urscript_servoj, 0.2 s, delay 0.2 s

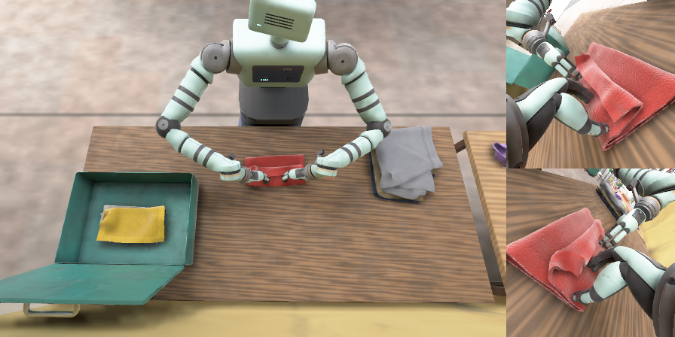R joints 67 52 -62 101 111 -65 -21, 472 -75 21, 0 0 -100, -3 100 0, 52, tips 12 7 105, 18 71 105, 4 71 105. L joints 53 46 -44 105 104 -79 -9, 463 81 24, -1 0 -100, -5 100 0, 53, tips 13 -6 104, 18 -72 105, 4 -72 105. Torso joints 183. Base. Camera 808 -77 1135, -33 -1 -94, -1 100 -1
servoj([1.1606, 0.9056, -1.0793, 1.7692, 1.9408, -1.1330, -0.3641]) # right
rq_move(90) # right
set_thumb([0.012, 0.007, 0.105]) # right
set_index([0.018, 0.071, 0.105]) # right
set_middle([0.004, 0.071, 0.105]) # right
servoj([0.9327, 0.8078, -0.7716, 1.8383, 1.8085, -1.3865, -0.1612]) # left
rq_move(88) # left
set_thumb([0.013, -0.006, 0.104]) # left
set_index([0.018, -0.072, 0.105]) # left
set_middle([0.004, -0.072, 0.105]) # left
set_torso([0.183])
set_base([0.000, 0.000, 0.0000])

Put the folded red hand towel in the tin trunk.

servoj([1.1580, 0.9020, -1.0808, 1.7638, 1.9386, -1.1324, -0.3687]) # right
rq_move(87) # right
set_thumb([0.013, 0.006, 0.105]) # right
set_index([0.018, 0.072, 0.105]) # right
set_middle([0.004, 0.072, 0.105]) # right
servoj([0.9292, 0.8037, -0.7723, 1.8302, 1.8053, -1.3836, -0.1697]) # left
rq_move(90) # left
set_thumb([0.013, -0.007, 0.104]) # left
set_middle([0.003, -0.073, 0.105]) # left
set_base([0.000, 0.000, 0.0001])
